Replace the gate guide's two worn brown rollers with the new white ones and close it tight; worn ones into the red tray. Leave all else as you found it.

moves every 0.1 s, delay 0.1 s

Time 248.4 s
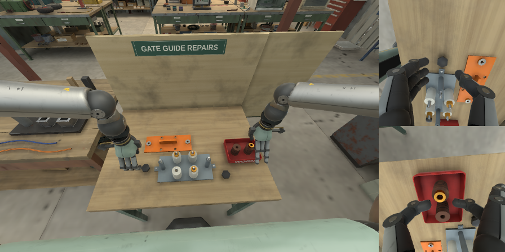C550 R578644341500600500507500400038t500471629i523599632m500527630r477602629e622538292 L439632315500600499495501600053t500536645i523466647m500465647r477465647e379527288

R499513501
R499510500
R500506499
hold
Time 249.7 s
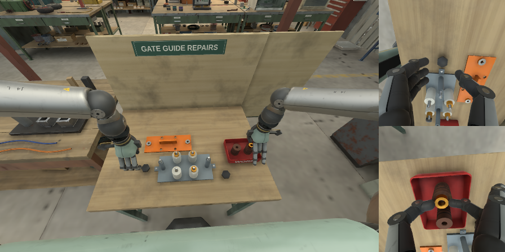C550 R578650342500600500507500400023t500479629i523598633m500519631r477602629e620540294 L439632315500600500495501600053t500536645i523466647m500465647r477465647e379527288

Rt500503497i500497502m500493496r500494505
R500499499i500495504r500494505
Rt500505498i500494505m500493498r500494505
Rt500503500i500493505m500497500r500493505
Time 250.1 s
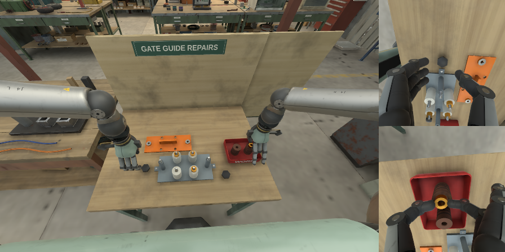C550 R578650342500600500507500400021t500479627i523595635m500517629r477596634e620540294 L439632315500600500495501600053t500536645i523466647m500465647r477465647e379527288

Rt500502500i500498501m500498500r500493505
Ri500501499
R500497499t500503499i500501499m500496499
R498485498i500499501r500499500
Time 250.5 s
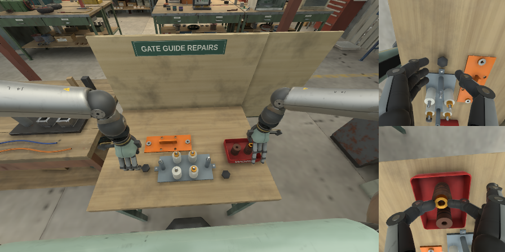C550 R578649342500600500507500400021t500479628i523592638m500517629r477589639e621540294 L439632315500600500495500600053t500536645i523466647m500465647r477465647e379527288

R493472496i500498501r500500499
R477471491t500504499m500495498r500499500
R463477486m500494498r500498501
R455483484t500505498i500496502m500493497r500496502e483490517
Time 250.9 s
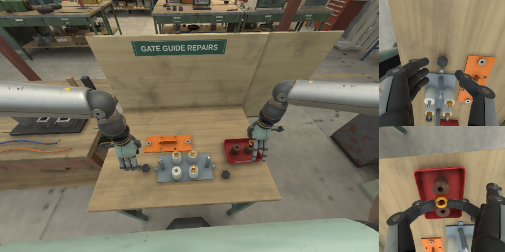C550 R574640340500600500507500400020t500480628i523590639m500517630r477588639e620537293 L439632315500600499495501600053t500536645i523466647m500465647r477465647e379527288

R452487483t500506498i500494503m500492497r500495503e477489521
R453490482i500493504m500491496r500495503
R454491482i500493503r500496503
R453492482t500506497i500494503m500490495r500495502
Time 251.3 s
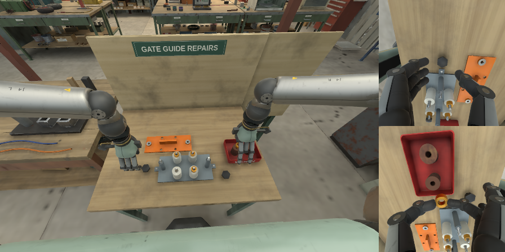C550 R554635333500600501507500400020t500480629i523584642m500517631r477583642e612533301 L439633315500600499495501600053t500536645i523466647m500465647r477465647e379527289

R452494482
R453496483
R452498482e460498522
R453499482e458498520
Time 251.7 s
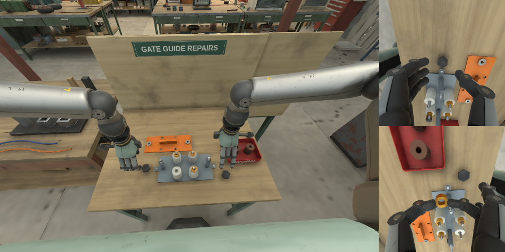C550 R533633326501600500507500400020t500480629i523579644m500517630r477578644e598532311 L439633315500600500495501600053t500536645i523466647m500465647r477465647e379527289

R453499482e457502518
R453499482e456502515
R454499482499500501500e452494511
R453499482e449489508
